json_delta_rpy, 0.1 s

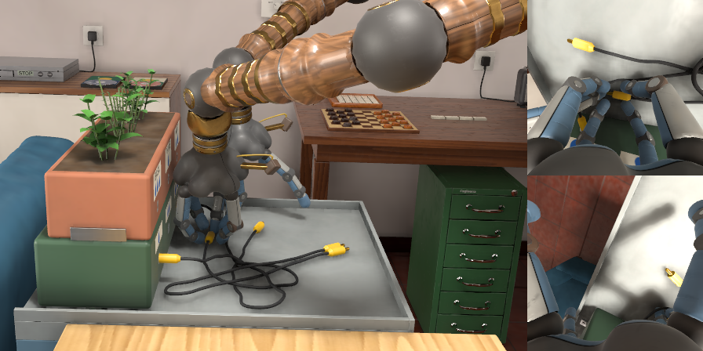R 723 -59 30, -4 -20 -98, 19 96 -21, 195, tips 0 -136 159, 137 0 162, 0 138 162, -139 0 162. L 748 108 24, 2 -28 -96, -76 62 -20, 34, tips 0 26 178, 26 0 178, 0 -27 179, -29 0 178. Camera 495 1308 510, 13 -95 -30, -99 -14 3

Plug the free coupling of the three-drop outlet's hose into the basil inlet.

{"right": {"position": {"x": -0.2, "y": 0.3, "z": 2.2}}, "left": {"position": {"x": 0.5, "y": 0.9, "z": 1.0}, "grip": 0.11, "thumb": {"thumb_x": 0.0, "thumb_y": -5.0, "thumb_z": -1.9}, "index": {"index_x": -6.6, "index_y": 0.7, "index_z": -2.9}, "middle": {"middle_x": 0.2, "middle_y": 7.2, "middle_z": -2.9}, "ring": {"ring_x": 6.1, "ring_y": 0.0, "ring_z": -3.0}}}
